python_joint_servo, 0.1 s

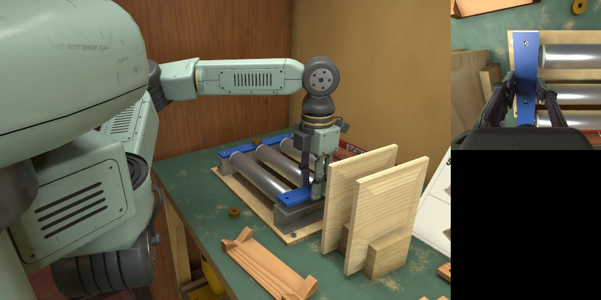R joints -52 110 82 110 69 90 -39, 674 -49 91, 0 0 -100, 35 94 0, 39. Torso joints 611. Base. Camera 104 -343 477, 65 64 -42, 68 -73 -6
arm.servo_j([-0.902, 1.914, 1.439, 1.913, 1.203, 1.576, -0.678])
arm.gripper.move(0.039)
torso.move(0.611)
base.move(0.000, 0.000, 0.000)

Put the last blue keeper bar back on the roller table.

arm.servo_j([-0.905, 1.908, 1.446, 1.921, 1.212, 1.566, -0.681])
arm.gripper.move(0.030)
